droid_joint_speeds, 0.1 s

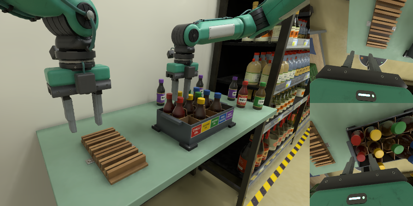R joints 61 21 -95 104 59 -82 86, 444 -9 162, 0 1 -100, 0 -100 -1, 44. L joints 72 72 -113 127 -121 63 -112, 367 341 182, 0 0 -100, 8 -100 0, 44. Torso joints 858. Base. Camera 7 407 353, 77 -53 -35, -56 -83 2

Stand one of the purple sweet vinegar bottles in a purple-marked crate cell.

[0.17, 0.09, 0.18, 0.08, 0.23, -0.16, -0.10, 0.60, 0.00, 0.00, 0.00, 0.00, 0.00, 0.00, 0.00, 0.60, -0.001, 0.000, 0.000, 0.00]
